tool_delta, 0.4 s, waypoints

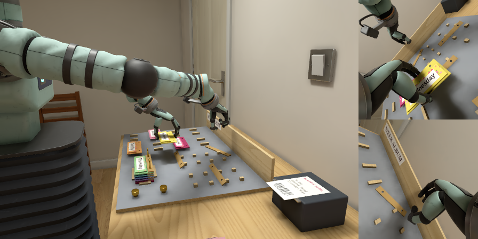R 142 282 860, 5 100 -3, 81 -2 58, 15, tips 14 20 91, 14 59 91, 5 36 62. L -60 299 858, 0 100 0, -98 0 -19, 55, tips 12 -5 104, 18 -72 105, 4 -72 105. Base. Camera 392, -1 27 96, 100 4 0

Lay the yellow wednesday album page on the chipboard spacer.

R502500505500500500501t500499500i500501500m500500499 L560542491500500500486t500495500i500503500m500502500 B500500500
